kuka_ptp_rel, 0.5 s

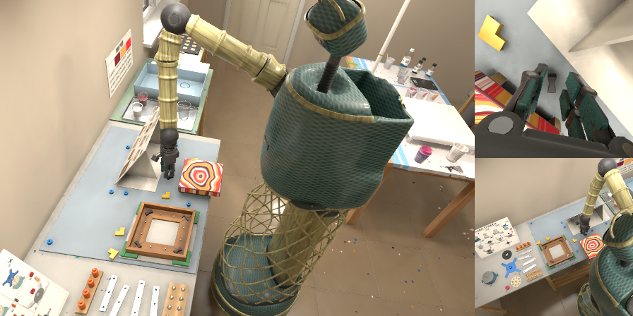R joints 116 18 11 121 74 18 -100, 559 -227 863, 1 0 -100, 27 -96 0, 32. Torso joints 820. Base. Camera 626 905 2067, -25 -69 -68, -97 19 16

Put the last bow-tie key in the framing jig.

PTP_REL {A1 -2.01, A2 10.70, A3 7.12, A4 1.40, A5 -3.42, A6 11.81, A7 36.47}
GRIP(41.6)
SET_torso({t1 1.0})
